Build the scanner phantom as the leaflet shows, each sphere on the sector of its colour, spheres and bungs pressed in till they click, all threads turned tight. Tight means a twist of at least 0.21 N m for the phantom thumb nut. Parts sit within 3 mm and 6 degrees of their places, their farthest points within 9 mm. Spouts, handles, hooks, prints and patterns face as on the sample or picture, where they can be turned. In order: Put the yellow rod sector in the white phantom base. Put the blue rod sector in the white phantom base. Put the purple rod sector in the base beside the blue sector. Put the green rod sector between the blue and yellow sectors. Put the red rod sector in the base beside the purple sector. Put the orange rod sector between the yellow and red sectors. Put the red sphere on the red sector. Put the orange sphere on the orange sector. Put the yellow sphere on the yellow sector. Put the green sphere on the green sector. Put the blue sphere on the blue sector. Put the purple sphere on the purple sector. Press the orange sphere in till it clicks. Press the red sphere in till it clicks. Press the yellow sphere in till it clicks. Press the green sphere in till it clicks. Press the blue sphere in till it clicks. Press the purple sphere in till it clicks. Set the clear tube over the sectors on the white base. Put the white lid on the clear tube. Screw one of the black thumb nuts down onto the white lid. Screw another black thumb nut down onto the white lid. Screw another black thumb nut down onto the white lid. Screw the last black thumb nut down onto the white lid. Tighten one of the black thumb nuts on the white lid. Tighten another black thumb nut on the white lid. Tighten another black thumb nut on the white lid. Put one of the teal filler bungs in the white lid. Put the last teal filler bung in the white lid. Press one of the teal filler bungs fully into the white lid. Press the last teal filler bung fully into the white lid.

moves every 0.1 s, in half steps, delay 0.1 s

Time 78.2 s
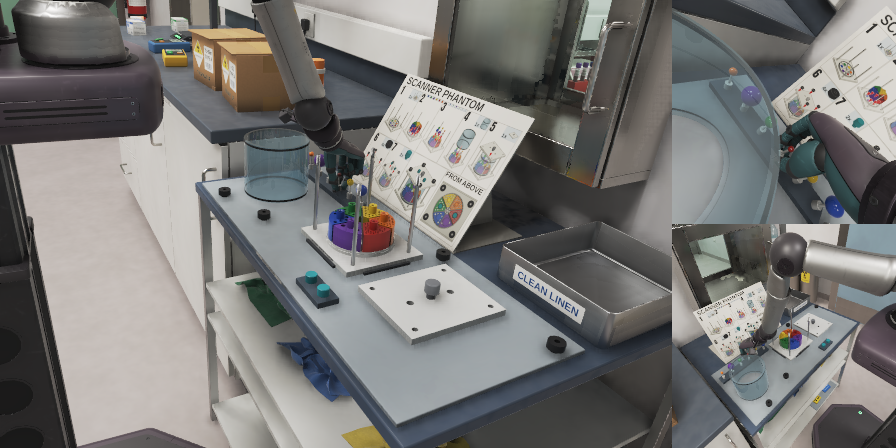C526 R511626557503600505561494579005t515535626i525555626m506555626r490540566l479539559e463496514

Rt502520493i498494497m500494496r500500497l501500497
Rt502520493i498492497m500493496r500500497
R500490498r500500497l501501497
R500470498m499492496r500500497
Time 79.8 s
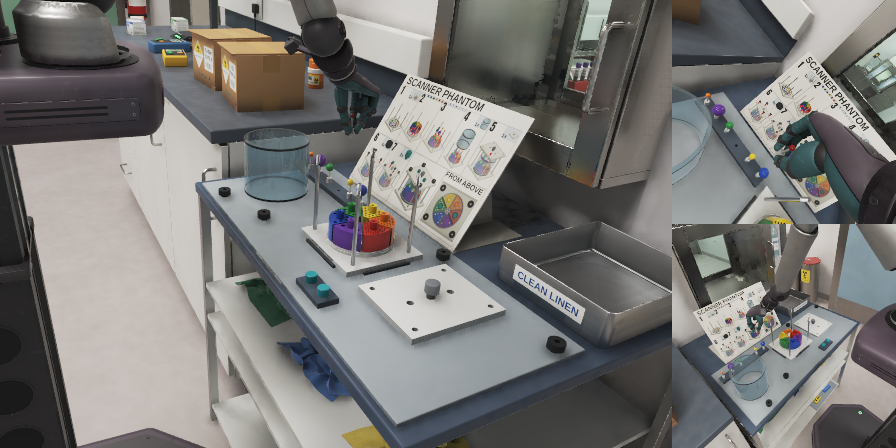C526 R516585534504600505562494579003t515538625i524555625m506555625r490543556l478542551e468456486

R523494374e539482426
R523492374e536484424
R523496374500500502500e537488426
R523502374e538496430
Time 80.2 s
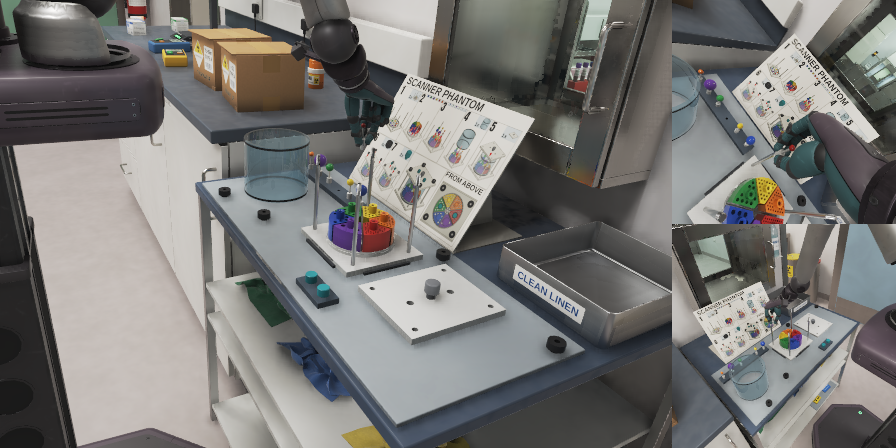C526 R521584512504600505561494579003t515538625i524555625m506555625r490543556l478542551e475453473

R522522380
R521548391
R515572413
R510588443
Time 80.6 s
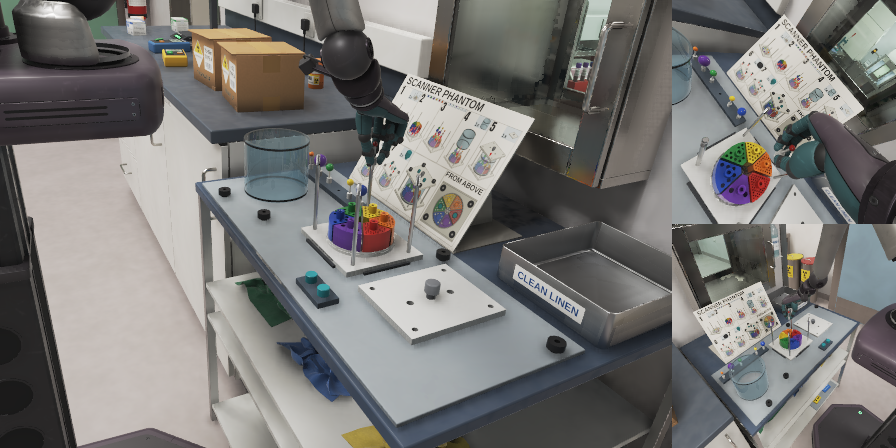C526 R525590491503600505561494579003t515538625i524555625m506555625r490543556l478542551e484458464

R503584469
R501568485
R501544494
R499522496
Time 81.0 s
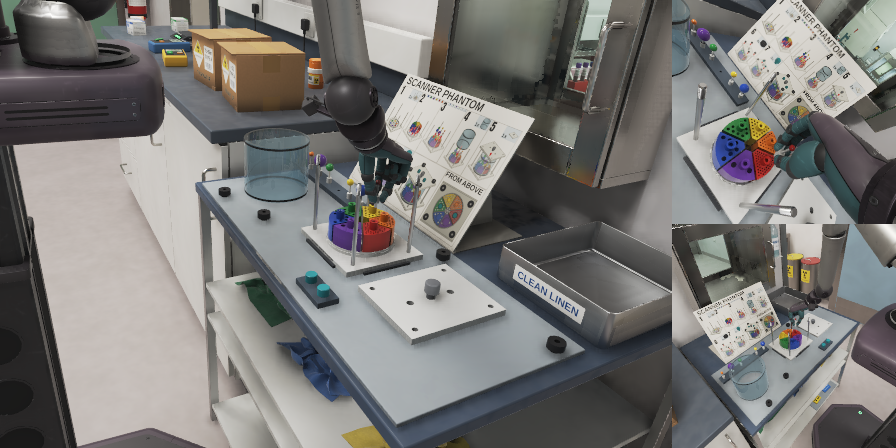C526 R526604486503600505561494579003t515538625i524555625m506555625r490543556l478542551e492469466

hold
hold
hold
hold
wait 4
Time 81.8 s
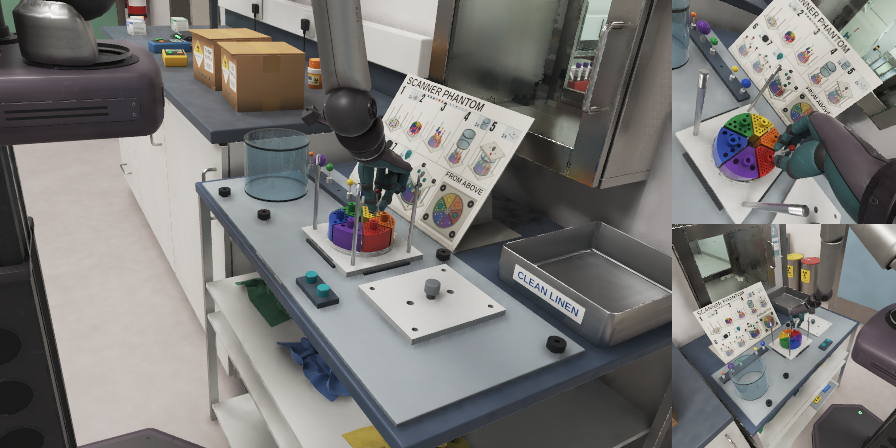C526 R527606486503600505561494579003t515538625i524555625m506555625r490543556l478542551e493470466

R498508500
R496516501
R496520501
R496518501
R498516500
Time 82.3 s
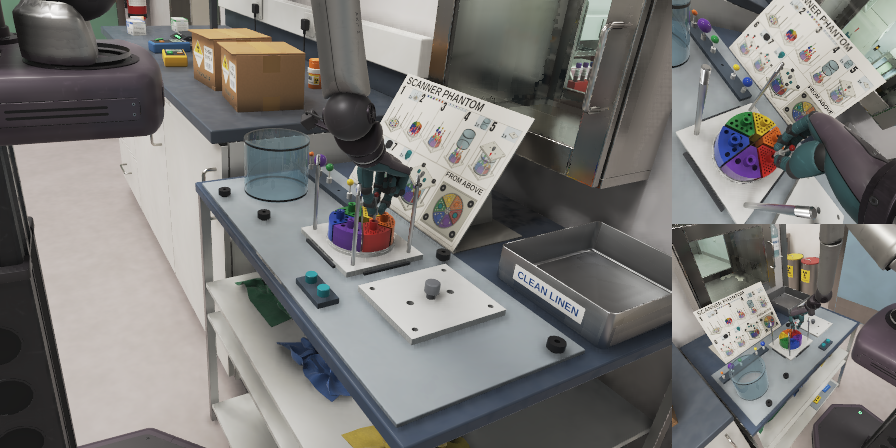C526 R526608486503600505561494579003t515538625i524555625m506555625r490543556l478542551e494473467

R498516498
hold
hold
hold
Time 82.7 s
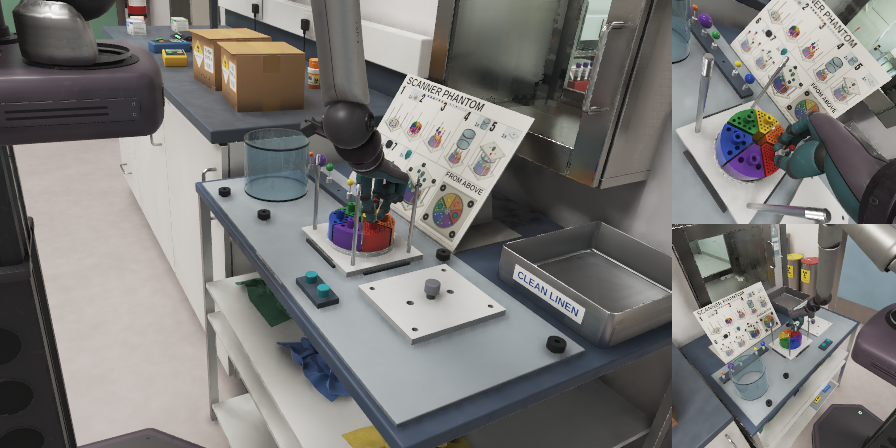C526 R526611486503600505561494579003t515538625i524555625m506555625r490543556l478542551e495475467

Rt501513496i499493498m500494498
R500498498t500504499i500498499m500498499
Rt500499500i500501500m500501500
Rt500497500i500503500m500503500
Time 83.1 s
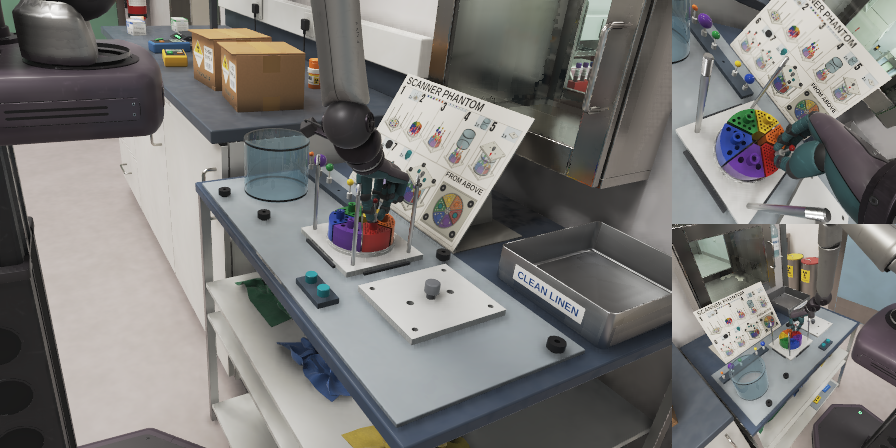C526 R526611486503600505561494579005t515536625i524556625m506556625r490543556l478542551e495475467

R498500498t500495500i500505500m500505500
Rt500493500i500508500m500508500r500498504l501499504
Rt500495500i499505500m500506500r500499503l500499503
Rt500498500m501502500r500498506l501498506
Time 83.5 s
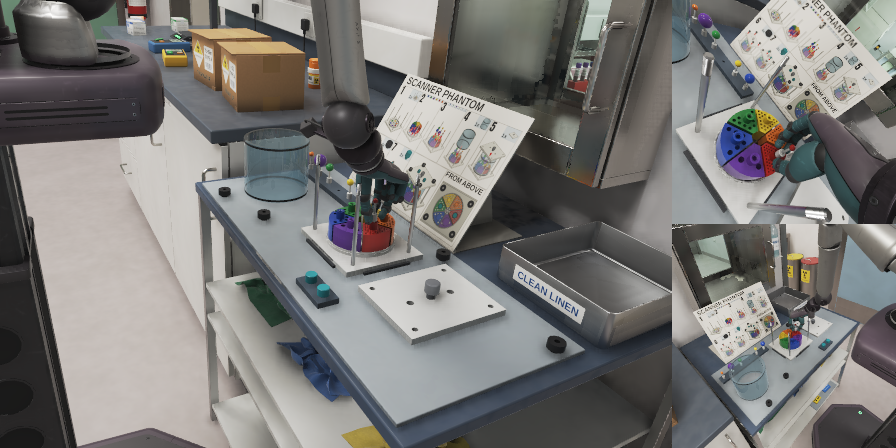C526 R526611486503600505562494579019t515530625i524563625m506563625r490542559l478541553e495475467

Rr500499504l500499503
R500494498r500500504l500500503
R500476498r500500502l500500502
R500452498r500500502
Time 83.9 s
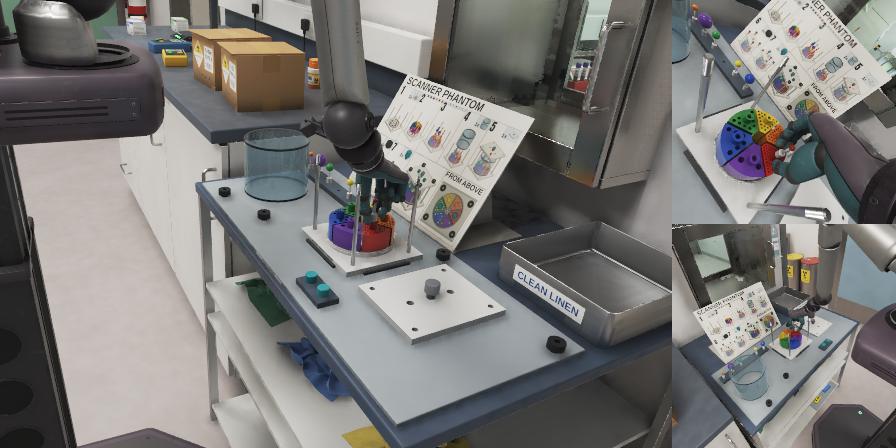C526 R526610486503600505561494579019t515530625i523564625m507563625r490541563l478540558e494474467

R498420500500504498500r500500502l501500501
R497398505500506498500r500500502l501500501e443410492
R488394529499508496500r500499501
R480406558497508497500r500499501
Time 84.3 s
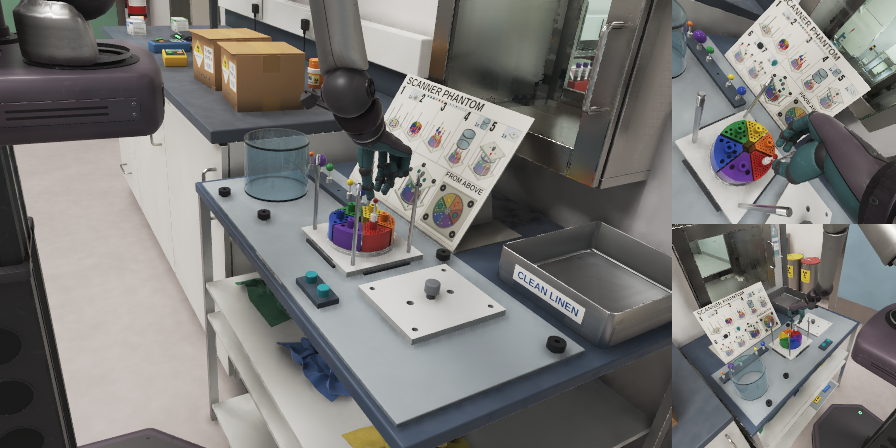C526 R526594488504600505564493577019t515530625i523564625m507563625r490541566l479539559e485459466

R469440591497508497500
R463470611498508498500
R462492621498506498500
R460496626498506498500
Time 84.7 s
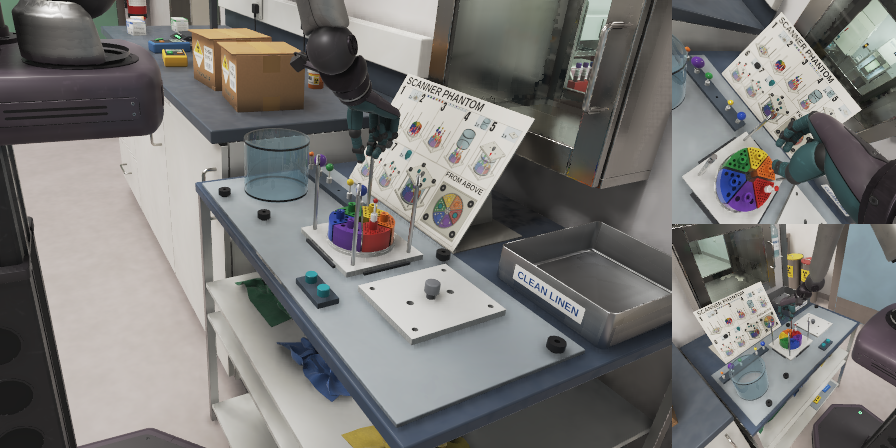C526 R520586506506600503567494574019t515530625i523564625m507563625r490540566l479539559e473453476

R460498626497506497500
R458498624497508497500
R458498626497508497500
R460498626499508496500
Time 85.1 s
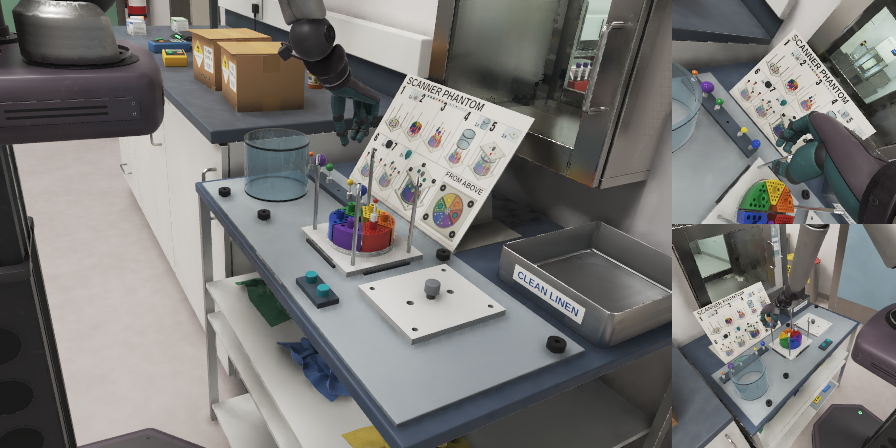C526 R513586529508600500571494571019t515530625i523564625m507563625r490540566l479539559e460455493

R460498624500508498500
R460498624498508498500
R462498623497508497500
R460498626497506497500
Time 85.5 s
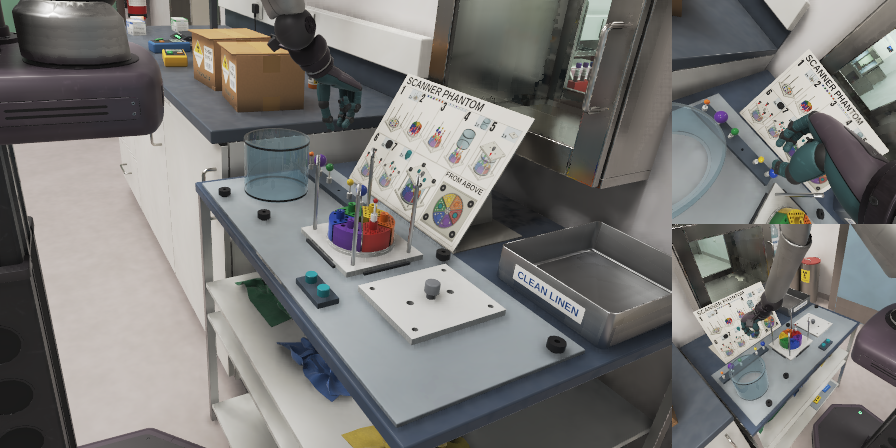C526 R506586551509600498574495567019t515530625i523564625m507563625r490540566l479539559e443461507

R460498624499506496500
R460500624499508496500
R462514621497508497500
R463532617497508497500
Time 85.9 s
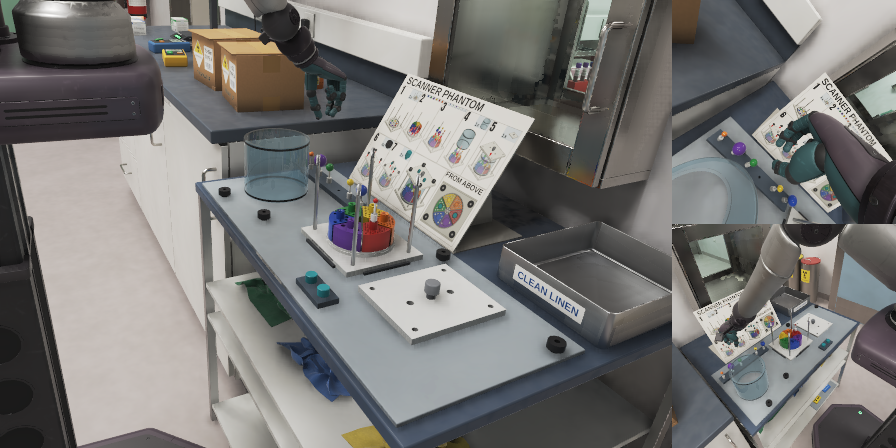C526 R499587574510599497577494564019t515530625i523564625m507563625r490540566l479539559e425474517

R466562598497508497500e447622547
R474586576497508497500e464632539
R484602547497508497500
R491602525500508498500
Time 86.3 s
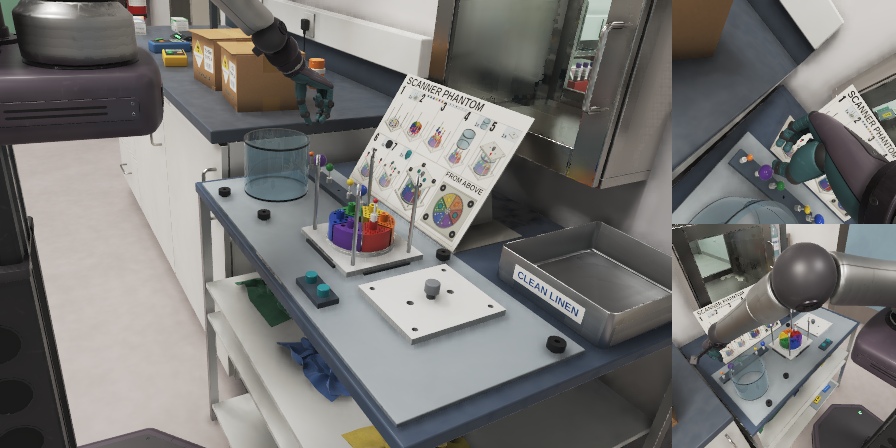C526 R494601589512599493580495560019t515530625i523564625m507563625r490540566l479539559e417496525

R494584510500506498500
R498562500
R500534498
hold
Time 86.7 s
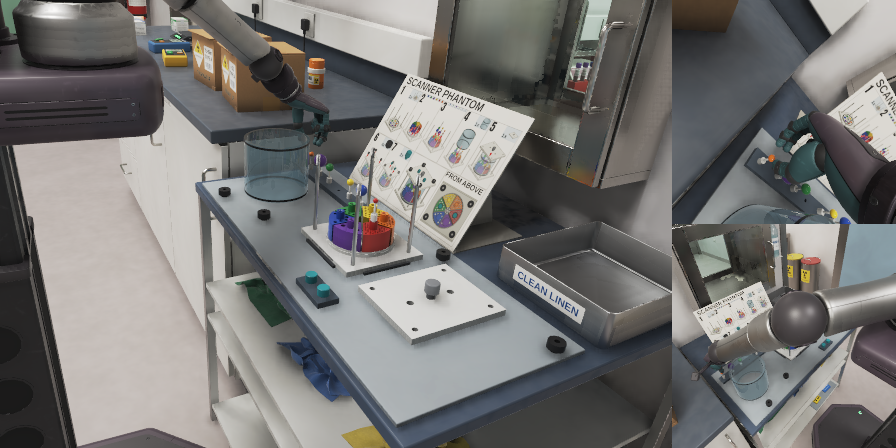C526 R493614591512599492582494558019t515530625i523564625m507563625r490540566l479539559e416509526

hold
hold
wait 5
R499514494
R498530492
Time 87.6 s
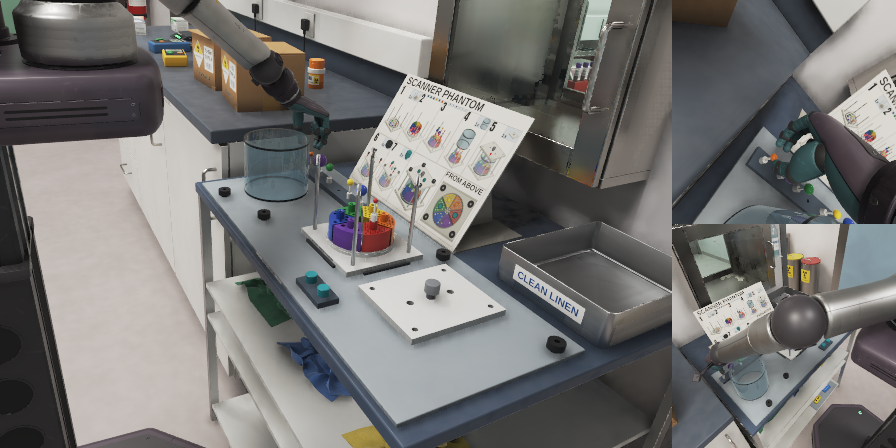C526 R493615590512599493581494558019t515530625i523564625m507563625r490540566l479539559e417510526

R498546492
R499548494
R499546496
R499538496
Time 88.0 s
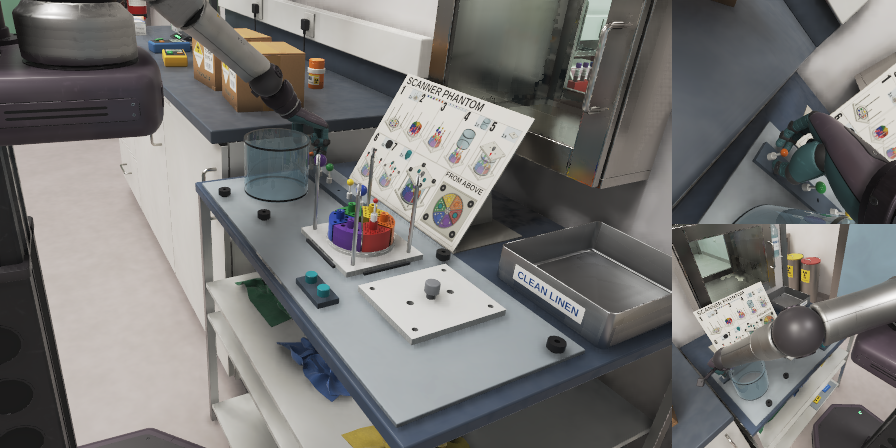C526 R493623590512599493582494558019t515530625i523564625m507563625r490540566l479539559e417518526

R497524497
hold
hold
hold
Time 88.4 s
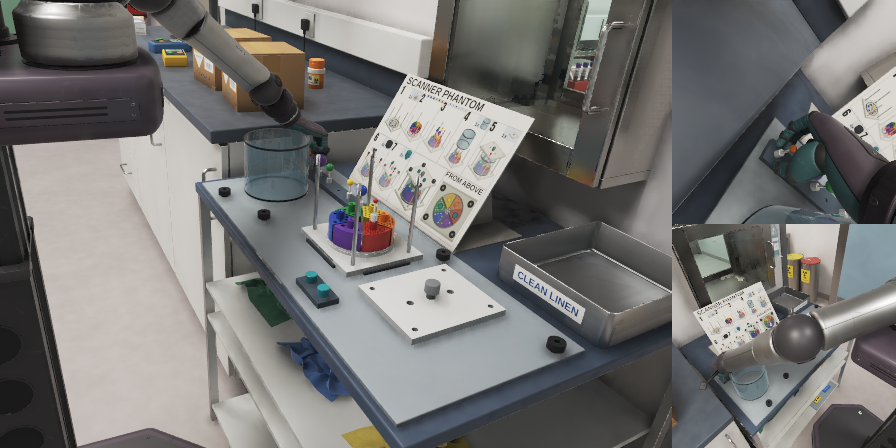C526 R493626590512599493582494558019t515530624i524563625m507563625r490540566l479539559e417521526

Rt501501499
hold
Ri501499500
Rt500501500
hold
Rt500499500i500495500m500495500
hold
Ri499495500m500495500
Ri500494500m500495500
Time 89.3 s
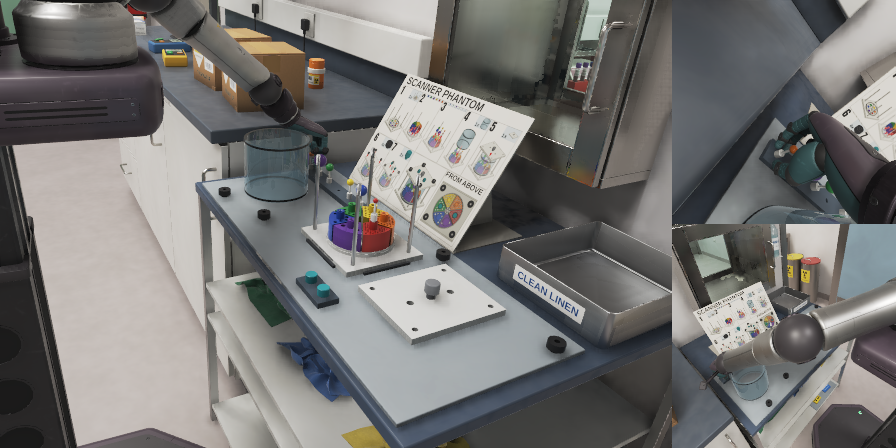C526 R493626590512599493581494558015t515529624i524559626m507558625r490540566l479539559e417521526

Ri500494500m500495500
Ri500493500m500495500
Rt500503500i499497499m500499499
Rt501510498i498495498m499497498r500500498l500500499
